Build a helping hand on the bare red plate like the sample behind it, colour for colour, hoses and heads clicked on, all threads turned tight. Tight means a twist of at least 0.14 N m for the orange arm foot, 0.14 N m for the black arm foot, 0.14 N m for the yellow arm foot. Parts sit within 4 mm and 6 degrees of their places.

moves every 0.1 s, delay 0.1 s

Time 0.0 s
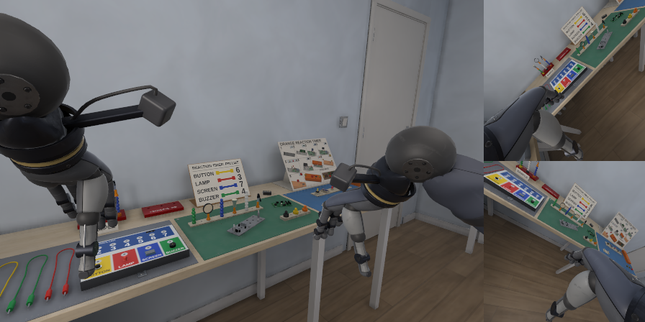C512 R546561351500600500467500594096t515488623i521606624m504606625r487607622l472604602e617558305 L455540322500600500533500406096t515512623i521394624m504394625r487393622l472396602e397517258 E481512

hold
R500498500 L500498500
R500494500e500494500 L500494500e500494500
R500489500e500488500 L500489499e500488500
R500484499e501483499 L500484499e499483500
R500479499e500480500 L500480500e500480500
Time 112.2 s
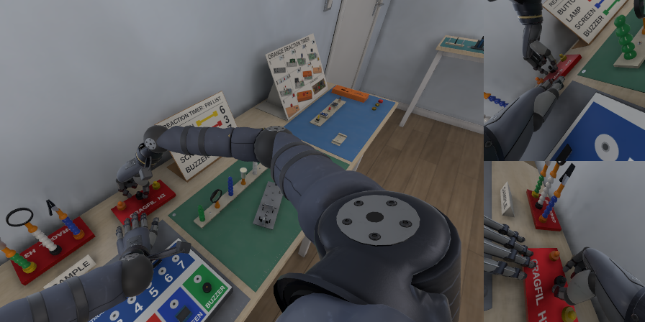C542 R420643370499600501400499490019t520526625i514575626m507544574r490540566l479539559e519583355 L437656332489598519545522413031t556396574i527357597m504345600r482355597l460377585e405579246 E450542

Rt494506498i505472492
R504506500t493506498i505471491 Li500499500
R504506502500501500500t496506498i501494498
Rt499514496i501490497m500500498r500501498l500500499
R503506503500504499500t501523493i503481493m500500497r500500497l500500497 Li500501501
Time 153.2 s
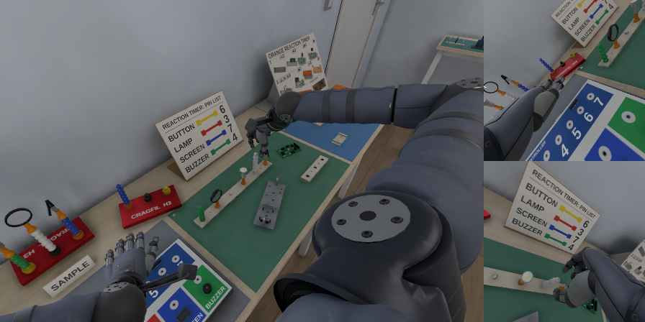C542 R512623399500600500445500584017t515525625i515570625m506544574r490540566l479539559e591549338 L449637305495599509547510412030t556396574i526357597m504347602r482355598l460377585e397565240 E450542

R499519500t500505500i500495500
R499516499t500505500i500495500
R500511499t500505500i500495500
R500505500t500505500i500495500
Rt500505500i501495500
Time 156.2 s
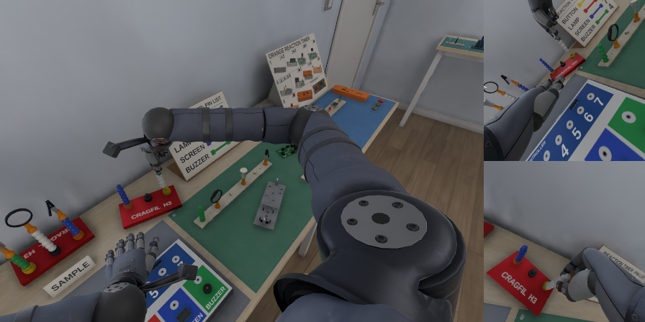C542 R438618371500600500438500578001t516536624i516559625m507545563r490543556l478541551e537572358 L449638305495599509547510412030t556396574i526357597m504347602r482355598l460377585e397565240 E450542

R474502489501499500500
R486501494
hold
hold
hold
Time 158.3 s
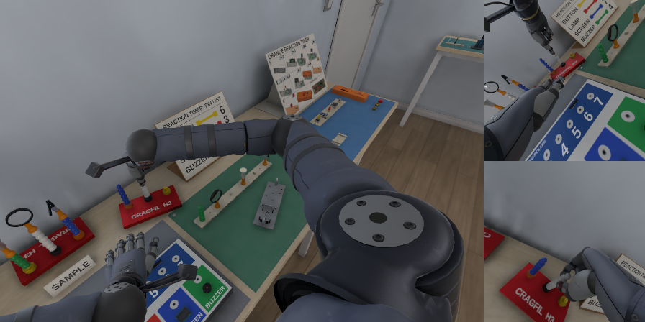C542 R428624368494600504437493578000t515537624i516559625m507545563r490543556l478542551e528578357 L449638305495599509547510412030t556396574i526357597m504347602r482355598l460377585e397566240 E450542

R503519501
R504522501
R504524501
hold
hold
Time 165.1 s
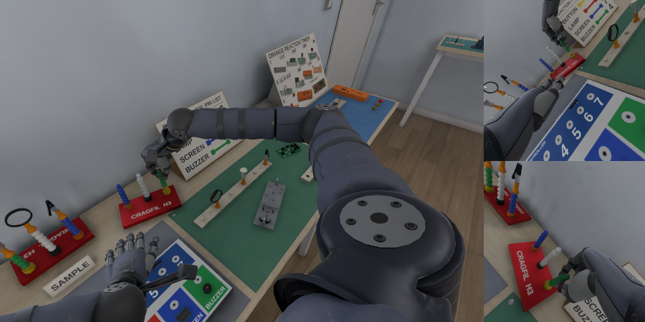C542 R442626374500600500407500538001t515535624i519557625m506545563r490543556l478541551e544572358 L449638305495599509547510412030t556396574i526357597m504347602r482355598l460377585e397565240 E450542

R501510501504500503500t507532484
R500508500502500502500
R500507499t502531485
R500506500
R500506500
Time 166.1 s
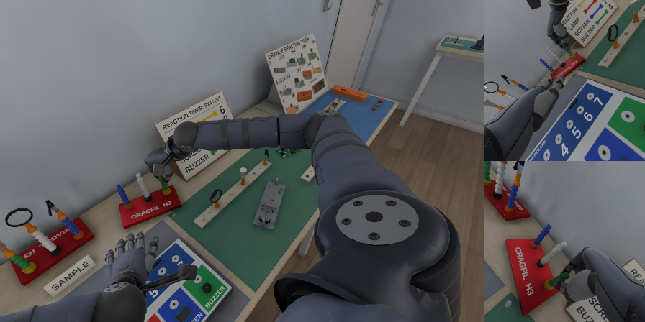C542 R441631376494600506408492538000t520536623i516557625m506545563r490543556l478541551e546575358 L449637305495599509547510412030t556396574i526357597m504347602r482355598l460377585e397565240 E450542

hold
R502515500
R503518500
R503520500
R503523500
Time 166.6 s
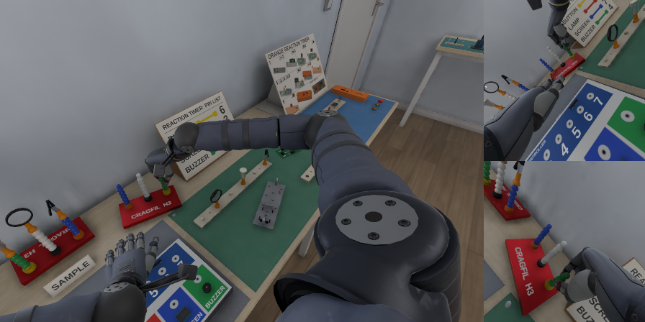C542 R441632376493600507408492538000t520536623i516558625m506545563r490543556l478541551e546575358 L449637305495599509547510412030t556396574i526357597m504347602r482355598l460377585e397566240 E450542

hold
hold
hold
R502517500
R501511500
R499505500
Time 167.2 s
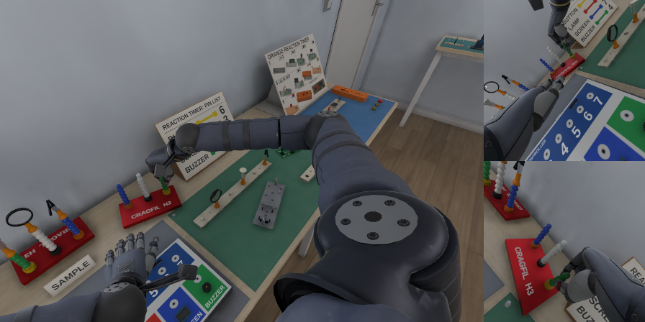C542 R441632376493600507408491538000t520537623i516558625m506545563r490543556l478541551e546575358 L449637306495599509547510412030t556396574i526357597m504347602r482355598l460377585e396566241 E450542

R499500499e498496501
R499499499e498496501
R499499499e498497501
Re500500500
hold
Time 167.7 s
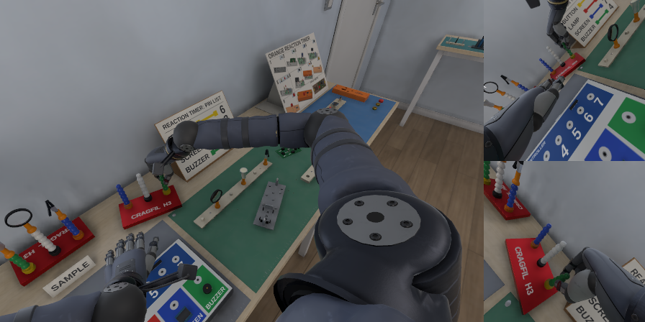C542 R442631375495600506408494538000t520536623i516558625m506545563r490543556l478541551e546573357 L449638305495599509547510412030t556396574i526357597m504347602r482355598l460377585e397565239 E450542

hold
hold
R499501499500499500500t499516494i503483493
R499502499500498500500t501500500i500499500
Rt500499500i500501500
R500500499500498500500t500498500i500503500
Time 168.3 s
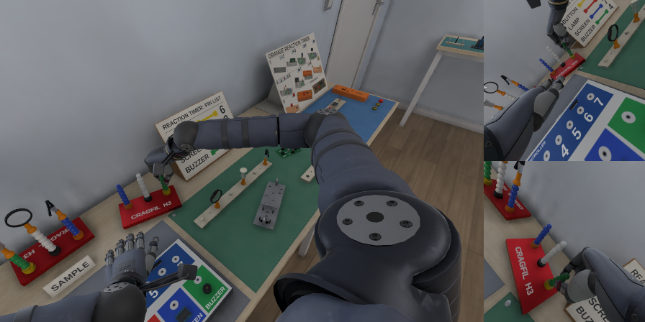C542 R441631375495600506407493536002t520535623i516558625m506545563r490543556l478541551e546574357 L449638305495599509547510412030t556396574i526357597m504347602r482355598l460377585e397565240 E450542

R500486499t500497500i500503500
R503472501t499492500i500508500m500500502r500499502l500499501
R517471508500502499500t497491500i500508499m500498506r500496504l501498505
R533481514499504499500t496494501i499506500m500499504r500499505l500499504
R543492518498506500500m500499507r500499503l500499503
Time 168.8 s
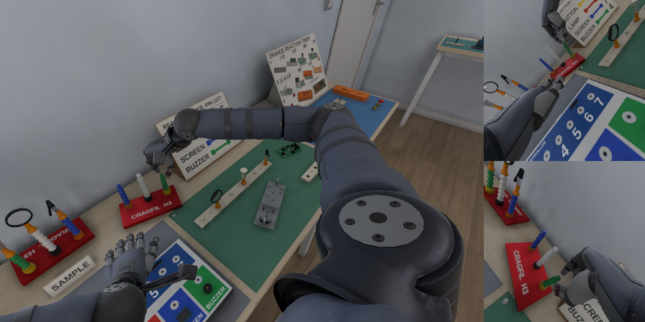C542 R445622376496600506407494536014t519527624i516567625m506545565r490542558l478540552e550570358 L449638305496599509547510412030t556396574i526357597m504347602r482355598l460377585e397565240 E450542

R549501521498506499500m500500503r500501504l500499504
R550504521499506499500t499500500l501499504
R550505521499506499500m500500502r500501503
R550505521499506499500r500500502
R550504522499506499500m500500502l500500501
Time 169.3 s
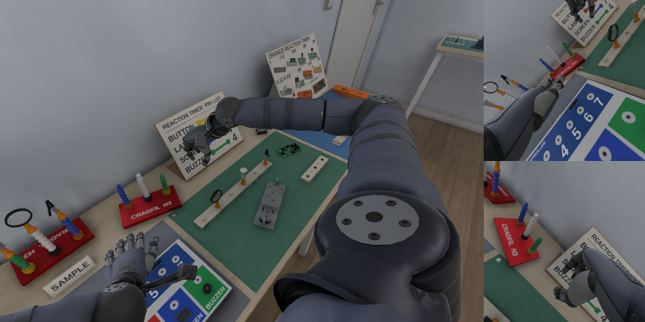C542 R471622388497600504411496546017t516525624i515570625m506543571r490541564l479539559e570563352 L449638305495599509547510412030t556396574i526357597m504347602r482355598l460377585e397565240 E450542

R551504522499506499500m500500502r500499501
R550505521499506499500m500500502r500499501
R550505521499506499500
R550504521499507499500
R550504521499507499500
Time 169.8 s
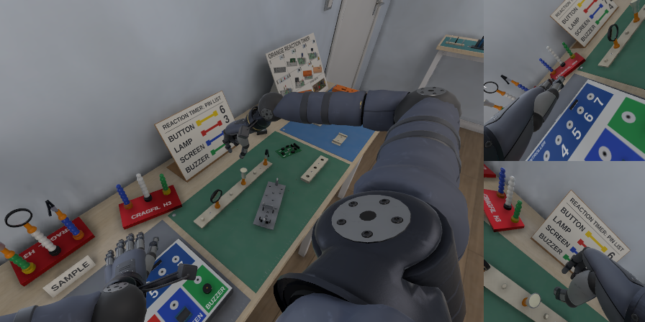C542 R499624400499600502417498556017t515524624i515570625m506543574r490540565l478539559e584555344 L449638305495599509547510412030t556396574i526357597m504347602r482355598l460377585e397565240 E450542

R547505520499506499500
R539503517499504500500
R529503512499503499500
R515502506
R504500502500501500500
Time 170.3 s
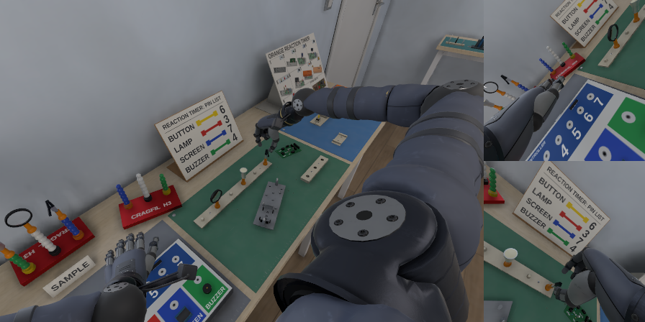C542 R522626410500600500423500564017t515524624i515570625m506543574r490540566l478539559e590550339 L449638305495599509547510412030t556396574i526357597m504347602r482355598l460377585e397565240 E450542

hold
hold
hold
hold
R498508500t499505500i500495500
R498517500
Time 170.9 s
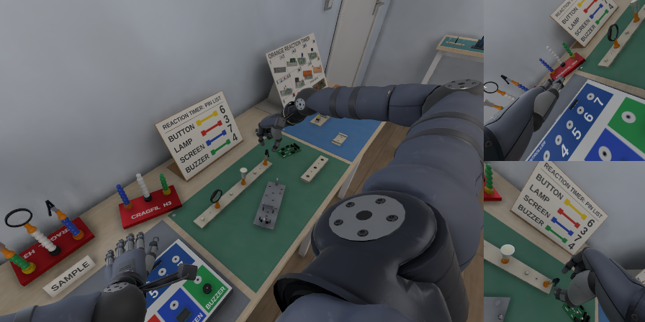C542 R523626411500600500424500565017t515524624i515570625m506543574r490540566l478539559e590550339 L449638305495599509547510412030t556396574i526357597m504347602r482355598l460377585e397565240 E450542

R499521500i500494500
R499520501t500504500i500494500
R499516500t501504500i501494500
R500512499i501494500
Rt500504500i501494500
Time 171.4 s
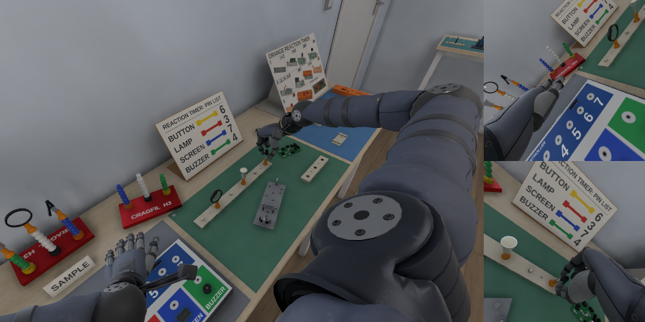C542 R522636411500600500424500565006t515531624i515561626m506543574r490540566l478539559e587553342 L449638305495599509547510412030t556396574i526357597m504347602r482355598l460377585e397565239 E450542

Rt500504500i501494500
Rt500504500i501494500
R500500500t500504500i501495499
Rt500501500i500497499
Rt501508497i501491496m500500499l500501499
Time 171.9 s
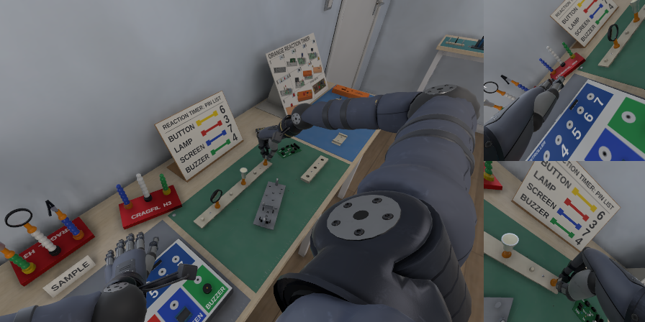C542 R522638411500600500424500565000t515536625i517554626m506543574r490540566l478539559e587554342 L449638305495599509547510412030t556396574i526357597m504347602r482355598l460377585e397565240 E450542

Rt502516494i503483493m500500497r500500497l501500498
R499497499t502522491i504479490l501501497
R495485497500501500500m500500497r500500497
R488474494500502500500t504520492m500500497r500500497l501500497
R473474487500503500500m500500497l500500498
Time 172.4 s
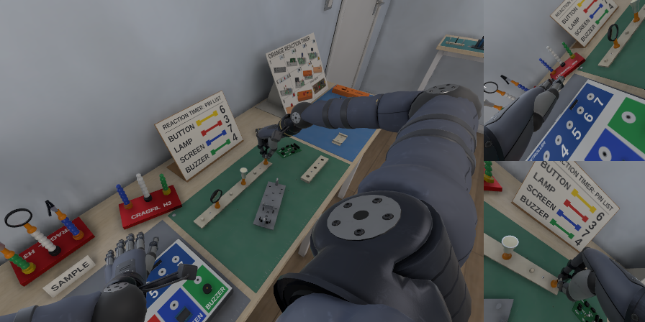C542 R521635410500600500425500566000t513538624i518552625m506543571r490540563l479540557e587553341 L449638305495599509547510412030t556396574i526357597m504347602r482355598l460377585e397565239 E450542

R459479481500505500500t507520492m500500497r500500497l500500498
R452483479500506500500i504480491m500500497r500500497l500500498
R452484479500507500500
R452484478500507500500m500500497r499501498l500501498
R452484478500506500500
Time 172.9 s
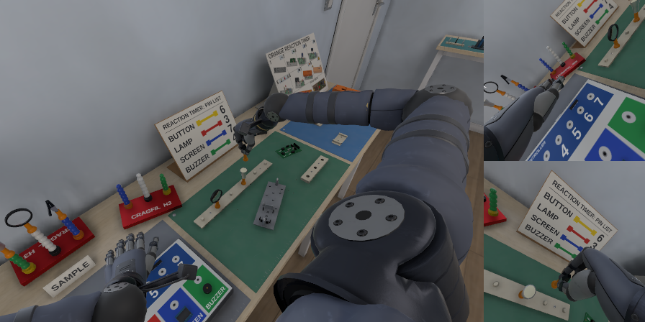C542 R500624400500600500431500572000t514538624i516552625m506543566r491540559l479540553e584555344 L449638305495599509547510412030t556396574i526357597m504347602r482355598l460377585e397565240 E450542

R452484478500506500500e473511518
R452484478500507500500t505519492m500501498r500501499l500501499
R452483478500507500500
R453485477500506500500
R453484478500506500500m500501500r500501499
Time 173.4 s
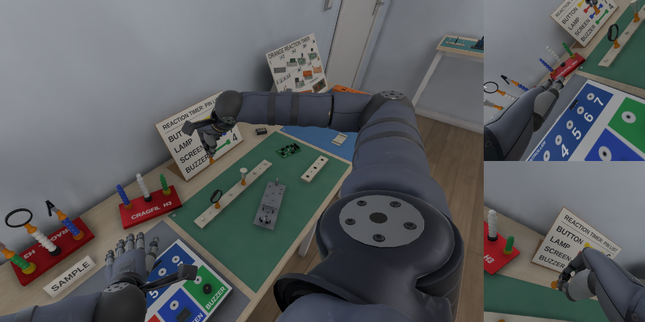C542 R474615388500600500441500581000t514538623i516553625m507544563r490542557l478541552e568562353 L449638305495599509547510412030t556396574i526357597m504347602r482355598l460377585e397566240 E450542

R453484478500506500500
R452485478500506500500
R452484478500506500500e446502508
R452484478500506500500
R453484477500506500500
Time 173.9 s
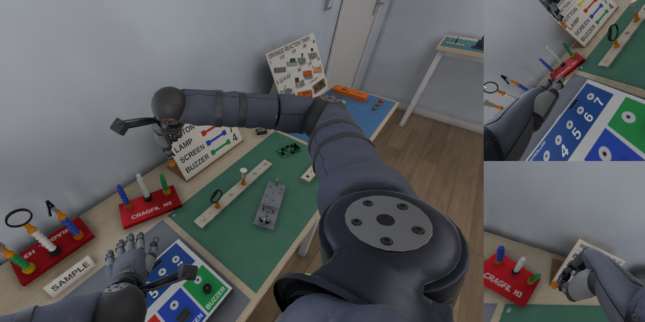C542 R447606375500600500451500587000t515538623i516553626m507545563r490542556l478541551e541567359 L449638305495599509547510412030t556396574i526357597m504347602r482355598l460377585e397565240 E450542

R453485478500507500500
R454488479500506500500
R458498480500505500500
R465510483501505500500e460501488
R479519490
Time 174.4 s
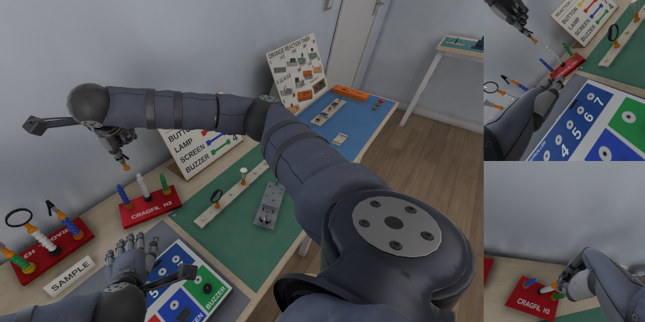C542 R422600363500600500461500592000t515538623i516553626m507545563r490542556l478541551e510566356 L449638305495599509547510412030t556396574i526357597m504347602r482355598l460377585e397565240 E450542

R492523497
R500517499
hold
hold
hold
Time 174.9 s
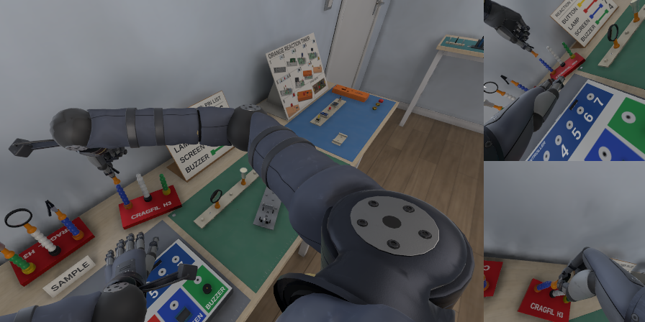C542 R416608360500600501463500593000t515538623i516553626m507545563r490542556l478541551e505570353 L449638305495599509547510412030t556396574i526357597m504347602r482355598l460377585e397565239 E450542

hold
R500500501
R500501501500501501500
R501505500502501507500
R501509500503500512500
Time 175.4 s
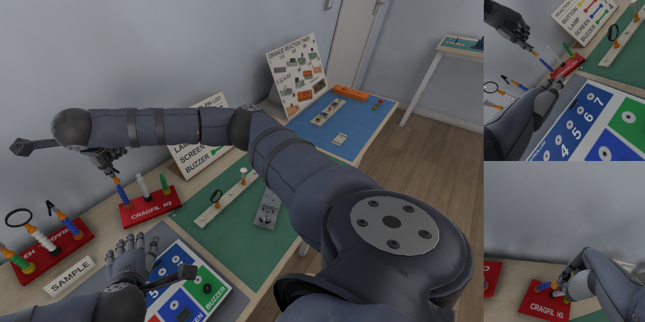C542 R416609361500600501464499593000t515538623i516553626m507545563r490542556l478541551e505570353 L449638305495599509547510412030t556396574i526357597m504347602r482355598l460377585e397565240 E450542

R502510500503500510500
R501509500502500506500
R500508499500500503500
R500507500
R500506500
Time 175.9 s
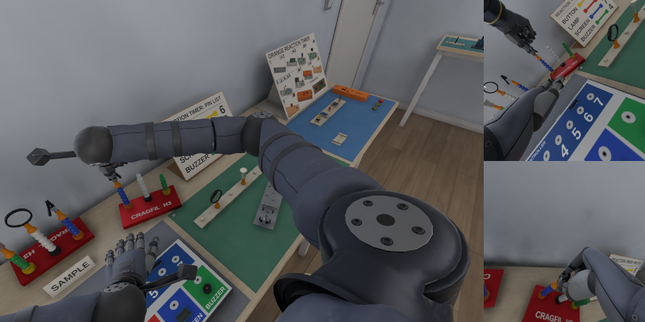C542 R416613361485599504465491593000t515538623i516553626m507545563r490542556l478541551e511575354 L449638305495599509547510412030t556396574i526357597m504347602r482355598l460377585e397565240 E450542

R501507500
R501510500
R501511500
R501511500
hold
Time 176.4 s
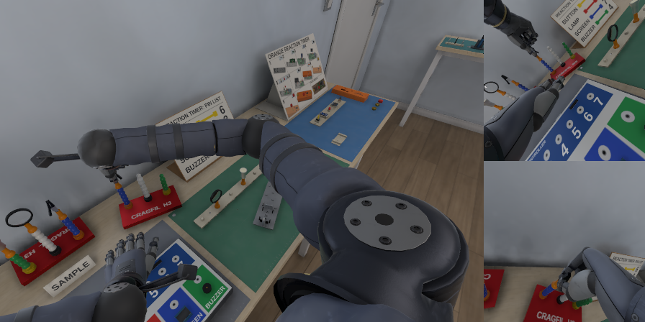C542 R416615361484599505465490593000t515539623i516553626m507545563r490542556l478541551e512576355 L449638305495599509547510412030t556396574i526357597m504347602r482355598l460377585e397566240 E450542

Rt506518493r500501500
hold
R501512500
R500514499
R500517499
R501520499t502518493
R501522499
R501522499
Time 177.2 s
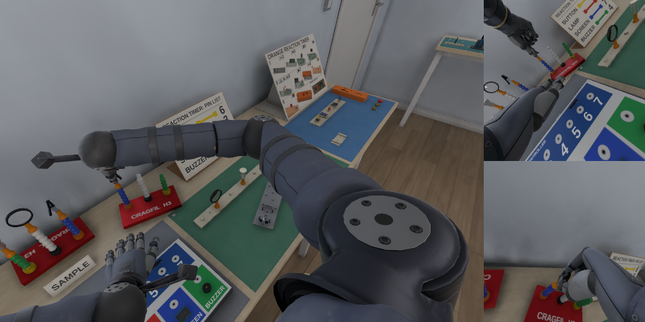C542 R416615362483598505465489593000t515539623i516553626m507545563r490543556l478541551e511577355 L449638306495599509547510412030t556396574i526357597m504347602r482355598l460377585e396566241 E450542

hold
hold
R501517500e500500500
R500511500
R499505501
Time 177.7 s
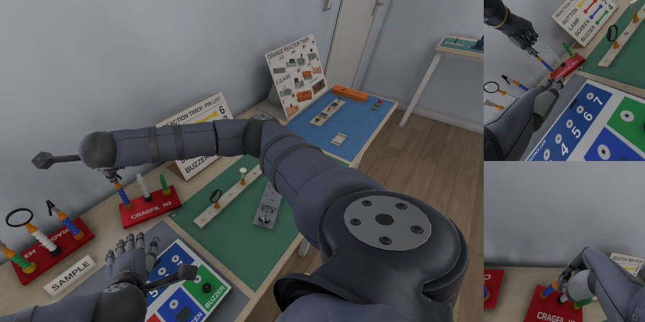C542 R416615361483598505465489593000t514539623i516553626m507545563r490543556l478541551e511576355 L449638305495599509547510412030t556396574i526357597m504347602r482355598l460377585e397566240 E450542

R500500501
R500499500
hold
hold
hold
